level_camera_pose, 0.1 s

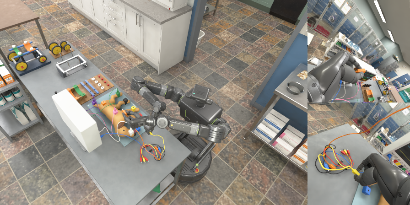R 32 1317 830, -1 100 -2, -67 -2 -75, 2, tips 15 34 124, 16 57 125, 7 45 63, -10 43 56, -22 42 50. L -121 983 744, -74 9 66, 67 -1 75, 1, tips 15 -35 124, 16 -56 126, 7 -45 63, -10 -43 56, -22 -41 51. Base. Camera 1446, 3 76 65, 100 -5 0
R508829457499600498433498425002t500500500i500500500m500500500r500500500l500500500 L470746436426509566567499575001t500500500i500500500m500500500r500500500l500500500 B500500500

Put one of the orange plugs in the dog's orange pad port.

R502836460502600495433497425000t501509497i501491497 L470746436426509566567500575000t503475490i505524488l501501501
